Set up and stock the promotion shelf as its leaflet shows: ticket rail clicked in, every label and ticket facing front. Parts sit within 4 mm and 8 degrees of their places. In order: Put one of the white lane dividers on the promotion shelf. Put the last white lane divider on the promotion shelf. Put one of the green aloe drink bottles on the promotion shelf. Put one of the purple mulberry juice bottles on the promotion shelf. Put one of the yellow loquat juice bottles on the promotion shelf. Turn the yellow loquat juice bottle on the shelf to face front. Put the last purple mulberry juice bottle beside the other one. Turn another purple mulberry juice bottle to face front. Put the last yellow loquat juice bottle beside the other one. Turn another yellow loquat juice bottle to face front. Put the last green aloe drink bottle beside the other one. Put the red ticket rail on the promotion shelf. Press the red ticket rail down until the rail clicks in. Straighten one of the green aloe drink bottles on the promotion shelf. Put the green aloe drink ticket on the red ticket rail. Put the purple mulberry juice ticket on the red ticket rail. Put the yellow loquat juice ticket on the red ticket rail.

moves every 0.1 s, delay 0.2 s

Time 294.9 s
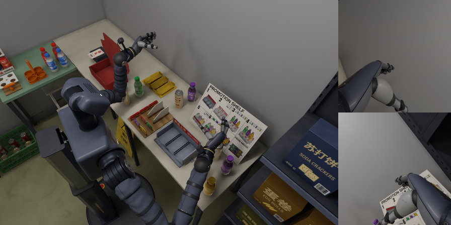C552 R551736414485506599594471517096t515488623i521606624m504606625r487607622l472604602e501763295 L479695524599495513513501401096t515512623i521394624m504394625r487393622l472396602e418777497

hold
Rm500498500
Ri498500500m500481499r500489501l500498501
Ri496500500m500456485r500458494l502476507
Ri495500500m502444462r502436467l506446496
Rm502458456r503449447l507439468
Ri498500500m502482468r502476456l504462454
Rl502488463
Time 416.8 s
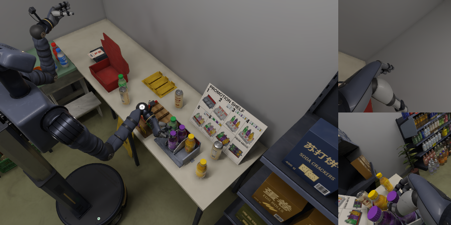C552 R503777425590542491490500401015t515525624i515566625m506545563r490542556l478542551e414775394 L362667559588495547547501412096t515512623i521394624m504394625r487393622l472396602e314749512

hold
Rt501517495
Rt500513497i502487497
Rt500504499i501496499
Rt500499500i500501500
Rt500498500i500502500
Rt500497500i500503500
Rt500496500i500504500
Rt500494500i500507500m500499505r500500503l500498503
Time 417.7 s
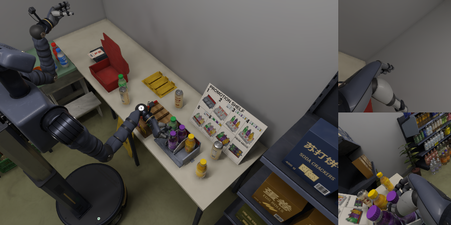C552 R502778425591541492491500400018t516523624i515568625m506545563r490542556l478542551e413775393 L361667559588495547547501412096t515512623i521394624m504394625r487393622l472396602e314749512

Rt499496500i500505500m500498507r500499504l500499503
R500500500t499499500m500498508r500498507l501498506
Rm500500506r500499504l500499503
R500499500m500501504r500501504l501498503
R498492500r500500502l501499503
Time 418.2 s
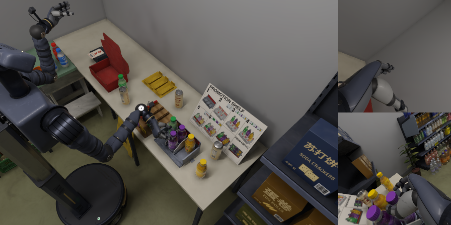C552 R502778425591541492491500400026t515517624i515575625m506543570r490541560l478541554e413775393 L361667559588495547547501412096t515512623i521394624m504394625r487393622l472396602e314749512

R496483500500499500500r500500502
R498475500500497501500m500500501
R502472499500494501500t500498500i500502500r500499501l500500501
R511476497500488501500r500499501
R520484495500484501500
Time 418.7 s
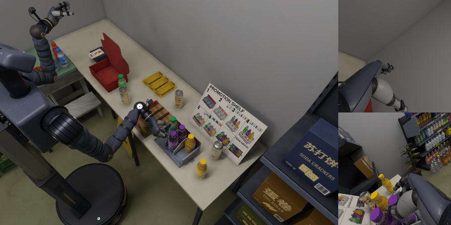C552 R501771425590542494493500400026t515518624i515575625m506544574r490541565l479539559e414775393 L361667559588495547547501412096t515512623i521394624m504394625r487393622l472396602e314749512

R524492494500482502500e512499471
R525497493500482502500e513498467
R525500492500481501500
R524500491500481501500
R523500489499482502500
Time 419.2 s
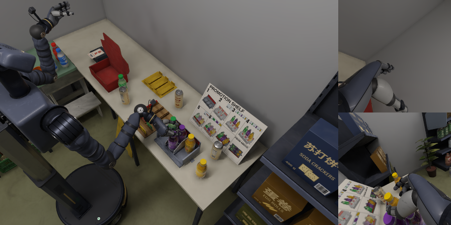C552 R511764424587545520522500402029t515516624i515577625m506543574r490540566l479539559e419775381 L361667559588495547547501412096t515512623i521394624m504394625r487393622l472396602e314749512

R523501486499482502500
R522502484499481501500e511487455
R521501483499481501500e512483453
R521501481499482502500e512479454
R520501480499482502500e512475454
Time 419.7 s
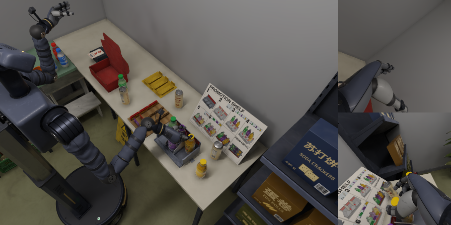C552 R524764419574548548555499416029t515516624i515577625m506543574r490540566l479539559e425770360 L361667559588495547547501412096t515512623i521394624m504394625r487393622l472396602e314749512

R519501480499481501500e512470455
R519501479499481501500e513465456
R518501478499482501500e515459458
R517502477499482502500e517453460
R516501477498482501500e521444464
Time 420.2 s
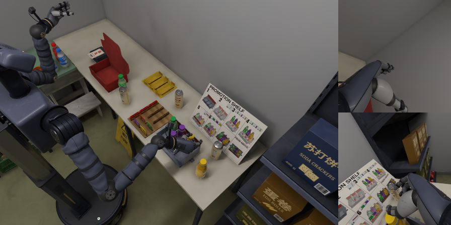C552 R534765409551550569581500441029t515516624i515577625m506543574r490540566l479539559e432756336 L361667559588495547547501412096t515512623i521394624m504394625r487393622l472396602e314749512

R514500478498482501500e523437470
R510500482499485501500e522441480
R507500486499489500500e520450490
R506500487499491500500e519452496 L499500501
R507499488499492500500
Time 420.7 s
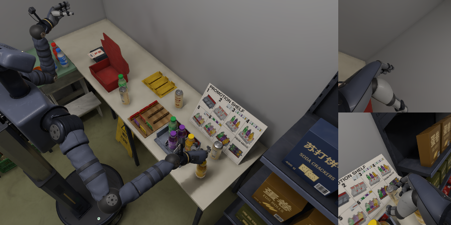C552 R541765398526553581595500470029t515516624i515577625m506543574r490540566l479539559e443726319 L362667559588495547547501412096t515512623i521394624m504394625r487393622l472396602e314749512

R505499490500492500500e517464506
R503499492500492500500e510480505
R501501491499492500500e503496502
R501502489499493501500e501502501 L500500499
R501502488499493501500e502501502
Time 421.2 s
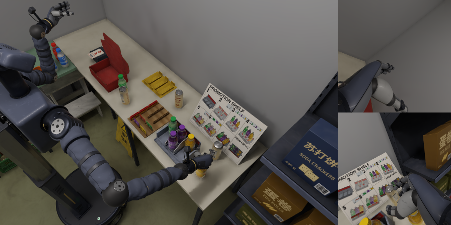C552 R543765392512554583599499486029t515516624i515577625m506543574r490540566l479539559e452705320 L361667559588495547547501412096t515512623i521394624m504394625r487393622l472396602e314749512

R502502484499488500500e505501505
R502502479498484500500e510502509
R502506476498485501500e509503511
R501508478499488500500e511503513
R500510484500492500500 L500500500
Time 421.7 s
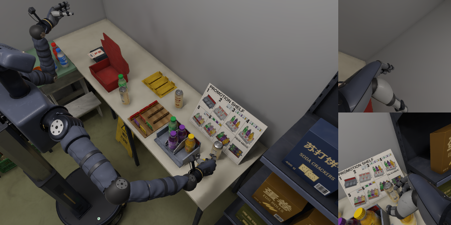C552 R544767384495556583600500507029t515516624i515577625m506543574r490540566l479539559e454706322 L361667559588495547547501412096t515512623i521394624m504394625r487393622l472396602e314749512

R500509491500496500500
R500507496
hold
hold
hold
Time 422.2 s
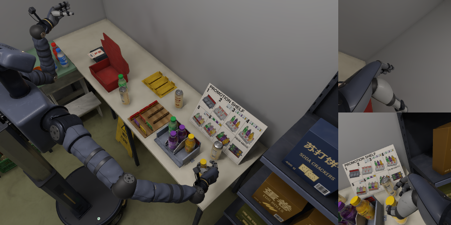C552 R544771377484557581598500520029t515516624i515577625m506543574r490540566l479539559e458709327 L362667559588495547547501412096t515512623i521394624m504394625r487393622l472396602e314749512

R504497502501502497500
R508495504502504494500
hold
R501499501
hold
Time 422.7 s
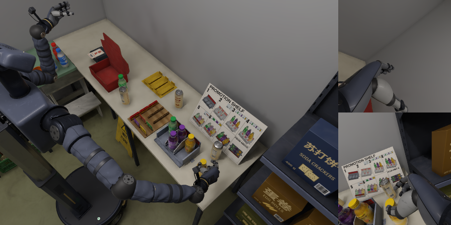C552 R546770378489556582599496517029t515516624i515577625m506543574r490540566l479539559e458711326 L361667559588495547547501412096t515512623i521394624m504394625r487393622l472396602e314749512

hold
R501499500501500499500
R502498503501501498500
R505495507502503497500
R509491510504505495500e500502500
R513487514505507493500
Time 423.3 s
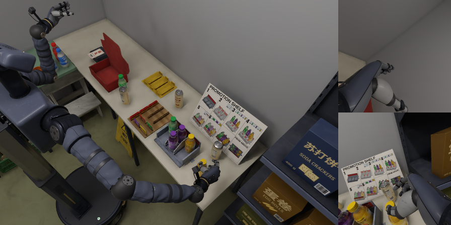C552 R547770378491555583599493515029t515516624i515577625m506543574r490540566l479539559e457711326 L361667559588495547547501412096t515512623i521394624m504394625r487393622l472396602e314749512

R515483517505510492500
R516480517506512491500e494509497
R516477515506514492500e494510497
R516475514506515494500e492513497
R514476512505516497500e493515498
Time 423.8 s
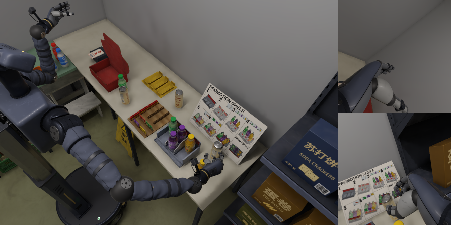C552 R554762386511547587598480499029t515516624i515577625m506543574r490540566l479539559e456714326 L362667559588495547547501412096t515512623i521394624m504394625r487393622l472396602e314749512

R510477510504516500500e492515498
R505479508502514503500
R499484504500512507500e490519499
R494489499499510510500e488521499
R488497493497506512500e486523500
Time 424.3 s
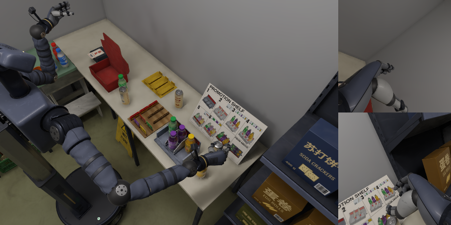C552 R562749392537540584593478470029t515516624i515577625m506543574r490540566l479539559e452722324 L362667559588495547547501412096t515512623i521394624m504394625r487393622l472396602e314749512

R485506488495501511500e485523501
R484513484495497510500e485522501
R484517483496495509500e485521502
R484519483497493507500e486520503
R484518485497492504500e486518503
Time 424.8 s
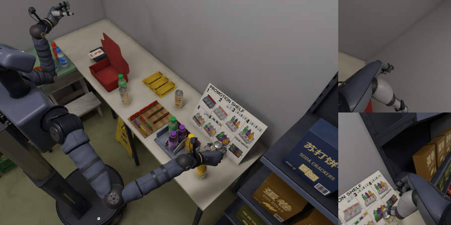C552 R555749387534553578593494463029t515516624i515577625m506543574r490540566l479539559e444734324 L361667559588495547547501412096t515512623i521394624m504394625r487393622l472396602e314749512

R484516487498492503500e487516503
R485513489499493502500e488514504
R487511491500493500500e490513504
R488509493501494500500e492510503
R491507494501495500500e493508502
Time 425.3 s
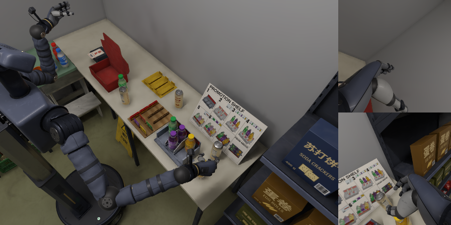C552 R546758380519558579597501476029t515516624i515577625m506543574r490540566l479539559e437744326 L361667559588495547547501412096t515512623i521394624m504394625r487393622l472396602e314749512

R494504496500496499500e496505502
R496502499
R499500500
hold
R500500500
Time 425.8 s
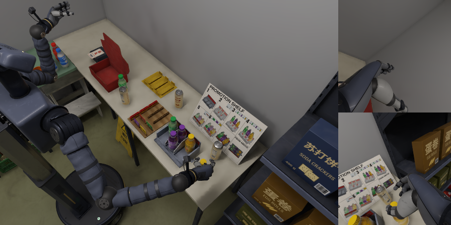C552 R541761377513557581599500484029t515516624i515577625m506543574r490540566l479539559e433748327 L361667559588495547547501412096t515512623i521394624m504394625r487393622l472396602e314749512

hold
R499501500
R498505500500504500500
R496508501500508500500
R494511502500511500500
R493513502500514500500
R494513501500515500500
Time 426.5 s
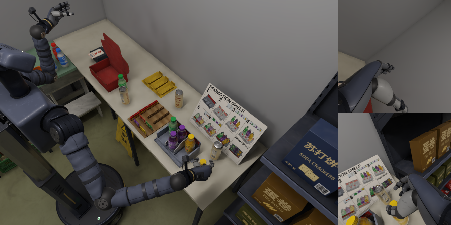C552 R541764377518557580598500479029t515516624i515577625m506543574r490540566l479539559e431749327 L362667559588495547547501412096t515512623i521394624m504394625r487393622l472396602e314749512

R497512501500514500500
R499511501500511500500
R499509501500508500500
R500505501
R500502500
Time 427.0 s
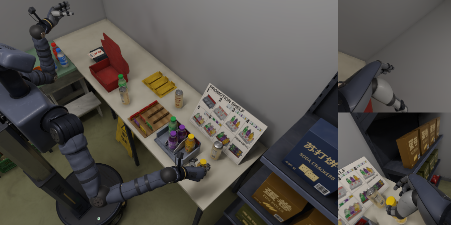C552 R539770378537557573589500455029t515516624i515577625m506543574r490540566l479539559e423759333 L361667559588495547547501412096t515512623i521394624m504394625r487393622l472396602e314749512

R500500499500501500500
hold
hold
R501506504t500501500i500499500
R503513507t500506500i500495500m500500499
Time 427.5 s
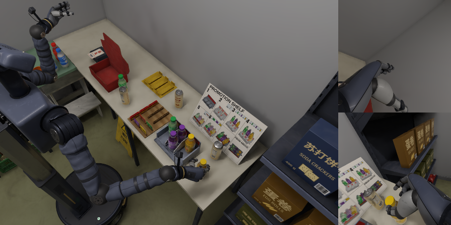C552 R539772377540557572587500451029t515516624i515577625m506543574r490540566l479539559e422761336 L361667559588495547547501412096t515512623i521394624m504394625r487393622l472396602e314749512

R505516509t500501500i500499500m500500501
R505516509m500500501
R504514507t500498500m500500501
R503510505
R501505503
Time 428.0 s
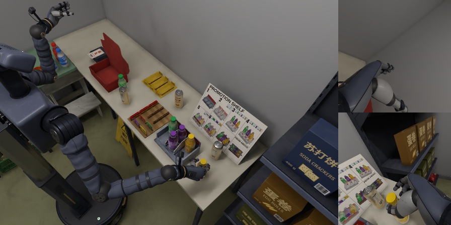C552 R541778381540557572587500451026t515518624i515575625m506543575r490540566l479539559e423763340 L361667559588495547547501412096t515512623i521394624m504394625r487393622l472396602e314749512

hold
R500500500
Rt500504500i500496500
Rt500505500i500495500
Rt500505500i500495500
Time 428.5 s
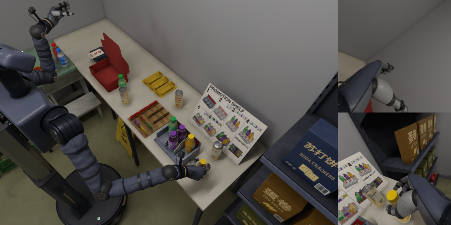C552 R542781383540557572587500451027t515518624i515576625m506543575r490540566l479539559e423763341 L361667559588495547547501412096t515512623i521394624m504394625r487393622l472396602e314749512

Rt500504500i500495500
Rt500504500i500495500
Ri500494500
Rt500504500i500499500
Rt500503499i500495498m500500499
Rt501510498i502488497m500500497r500500498l500501498
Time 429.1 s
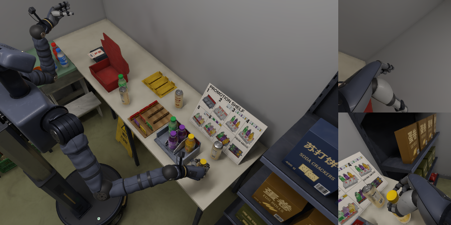C552 R542781383540557572587500451017t515524624i515569626m506543575r490540566l479539559e423763341 L361667559588495547547501412096t515512623i521394624m504394625r487393622l472396602e314749512

Rt501515496i502482495r500500497l501500497
Rt501517495m500500497l501501497
Ri502483495m500500497r500500497l501501497
Rm500500497r500500497
Rt502517496m500500497l500500498
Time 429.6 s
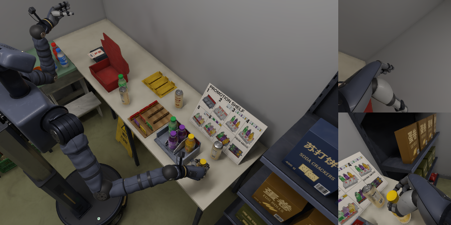C552 R542781383540557572587500451015t515525624i515567625m507544571r490540563l479539556e423763341 L361667559588495547547501412096t515512623i521394624m504394625r487393622l472396602e314749512

Rm500500497r500501497l500500498
hold
R499498500m500500497r500501497l500501498
R499495500
R498489499500501500500m500500497r500501498l500501498
R495482499500502499500
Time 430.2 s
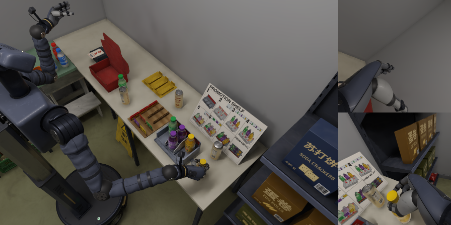C552 R542780383540557572587500451015t515525624i515567625m507544566r490541558l478541553e423763341 L362667559588495547547501412096t515512623i521394624m504394625r487393622l472396602e314749512

R489476499500504499500e492504502
R483471499500507500500m500501499r500501499e488507506
R477467500500510500500
R472465502500512500500
R468464506500515500500
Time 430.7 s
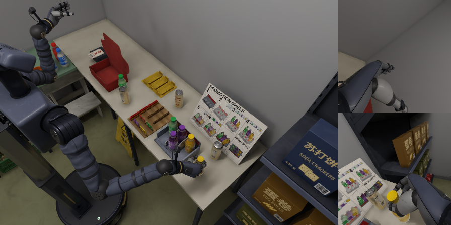C552 R536769382546557568583500444015t514525624i515567625m507544563r490542556l478541551e420765343 L362667559588495547547501412096t515512623i521394624m504394625r487393622l472396602e314749512

R466464512500517500500
R468465519500518500500
R472467524500518500500e507509541
R479470530500518500500e515505543
R485476534500518500500e519502548
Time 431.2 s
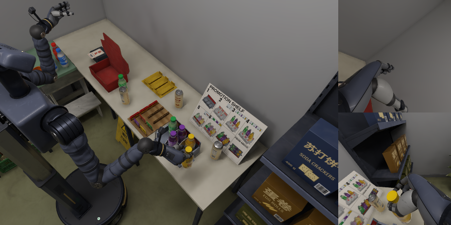C552 R520750387564558551562500421015t514525624i515567625m507545563r490543556l478541551e413774359 L361667559588495547547501412096t515512623i521394624m504394625r487393622l472396602e314749512

R491486535500517500500e519499544
R496498534500517500500e518496530
R500512530500518500500e513495520
R502523525500517500500e509496513
R501534518500515500500e500500510
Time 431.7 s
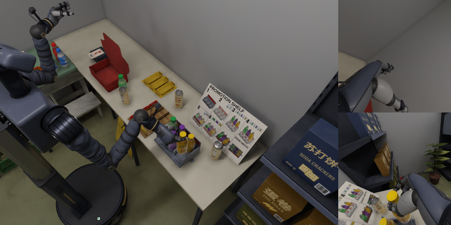C552 R515744403578557526532500405015t514525624i515567625m507545563r490543556l478541551e422774381 L362667560588495547547501412096t515512623i521394624m504394625r487393622l472396602e314749512

R501540512500513500500e492502511
R500540507500511500500e489503510
R500534504500508500500e491502507
R499527502500505500500e494502504
R499520501500503500500e495501502
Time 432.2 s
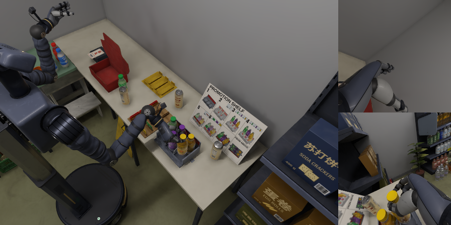C552 R516764410582557505506500400015t514525624i515567625m507545563r490543556l478541551e421774387 L362667559588495547547501412096t515512623i521394624m504394625r487393622l472396602e314749512

R499512500
R500505499
R499501499
hold
R499499500
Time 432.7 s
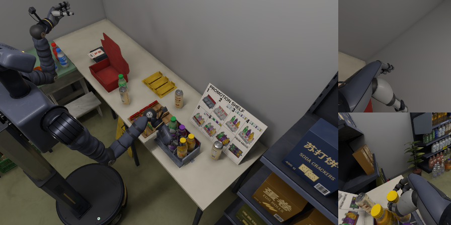C552 R516772410582557502502500400015t514525624i515567625m507545563r490543556l478541551e418775388 L362667559588495547547501412096t515512623i521394624m504394625r487393622l472396602e314749512

hold
R500500500500501500500
R500506500
R499512500
R499513500e499501494
R500510501e503500492
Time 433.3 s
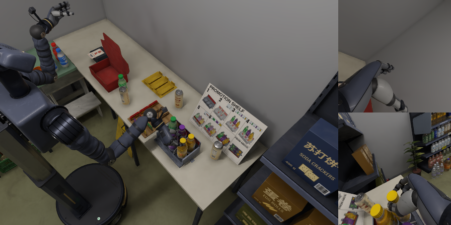C552 R516773410582557501502500400015t514525624i515567625m507545563r490543556l478541551e418775388 L362667559588495547547501412096t515512623i521394624m504394625r487393622l472396602e314749512

R500505500
R499501500
hold
hold
R500501500t502513497i502488497
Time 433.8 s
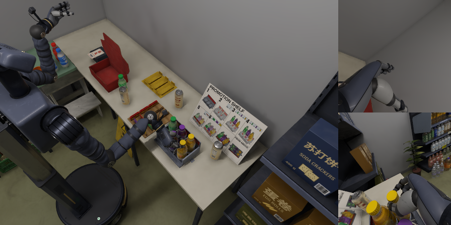C552 R516778410582557501501500400015t515525624i515567625m507545563r490543556l478541551e418775386 L362667559588495547547501412096t515512623i521394624m504394625r487393622l472396602e314749512

Rt501504499i501496499
Rt500499500i500501500
Rt500498500i500502500
Rt500496500i500503500
Rt500496500i500503500
Rt500495500i500506500m500499505r500500503l500500503
Rm500498507r500499504l500499503
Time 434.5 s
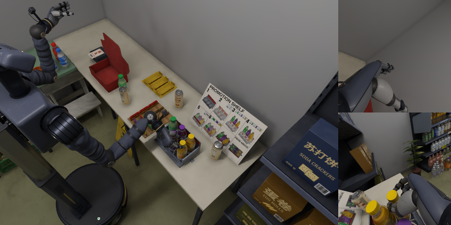C552 R516778410582557501501500400019t515523624i515570625m507545563r490543556l478541551e418775386 L361667559588495547547501412096t515512623i521394624m504394625r487393622l472396602e314749512

Ri500503500m500499509r500498507l501498506
Rr500499504l500499504
R500500500500499500500m499501504r499500504
R500499499500495500500r500500502l500500502e502500486
R500499498500491500500r500500502e500501477
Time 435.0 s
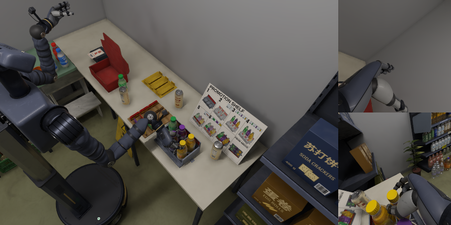C552 R516778410582557501502500400026t515518624i515576625m507543572r490541562l479540556e418775386 L361667559588495547547501412096t515512623i521394624m504394625r487393622l472396602e314749512

R500500497500487500500m500500501r500500502
R500500497500484500500r500500502l501500501
R500499496500483500500r500499501
R500500497500482500500
R501500497500482500500e497495464
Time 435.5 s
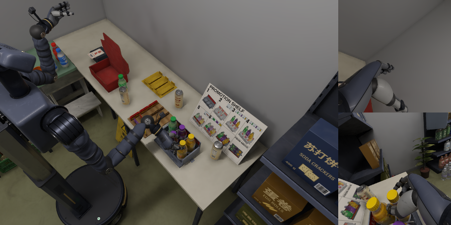C552 R516778410580557517521500402026t515518624i515576625m506543574r490541565l478539559e416775374 L361667559588495547547501412096t515512623i521394624m504394625r487393622l472396602e314749512

R501499497500483500500
R500499497501486500500
R500499498501489500500
R500499499500493500500
hold
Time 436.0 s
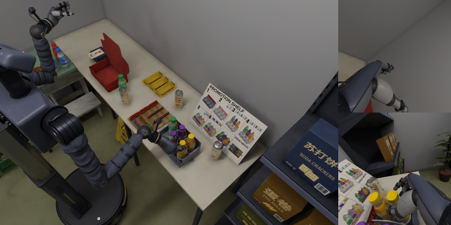C552 R515778409571557541550500413026t515518624i515576625m506543574r490540566l479539559e414773357 L362667559588495547547501412096t515512623i521394624m504394625r487393622l472396602e314749512

hold
Rt500504500i500496500
Rt500505500i500495500
Ri500495500
Rt500504500i500495500
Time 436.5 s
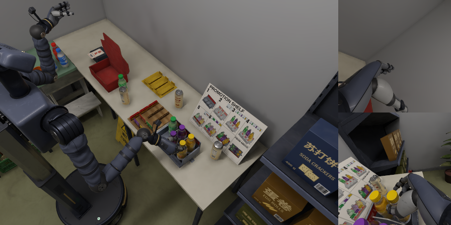C552 R515777409568557545555500417024t515520624i515574625m506543574r490540566l479539559e414772353 L361667559588495547547501412096t515512623i521394624m504394625r487393622l472396602e314749512

Rt500503500i500495500
Rt500503500i500495500
Rt500504500i500499500
Rt500502500i500496499
Rt500508498i501490497m500500498r500500498l500500499
Rt501514496i502483495m500500497r500500497l500500497
Rt501516495i502482495m500500497
Rt501516496m500500497r500500497
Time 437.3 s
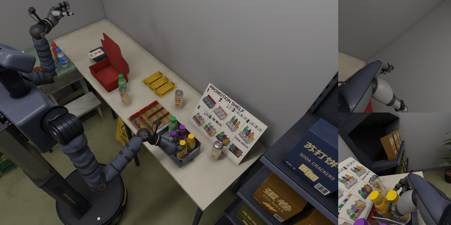C552 R515778409568557545555500417015t515526624i515568625m506543572r490540564l479540558e414772353 L361667559588495547547501412096t515512623i521394624m504394625r487393622l472396602e314749512

Rm500500497r500500497l501501498
Rm500500497l501501498
Rm500500497r500500497l501501498
Rm500500497l500500498
Rm500500497r500501497l500500498
R500499500
R500498500500502500500m500501497l500501498
R499497501500504500500
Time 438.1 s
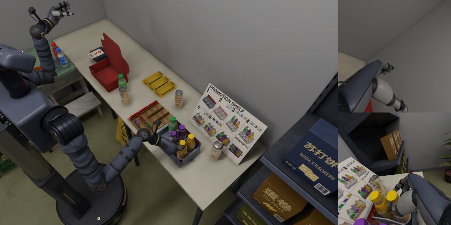C552 R515778409568557545555500417014t515526624i515567625m506544566r490540559l479540553e414772353 L361667559588495547547501412096t515512623i521394624m504394625r487393622l472396602e314749512

R499497502500506500500r499501499e503502511
R500496502500509500500
R500496501500512500500
R499497502500514500500t503517496r500501499
R498498503500517499500
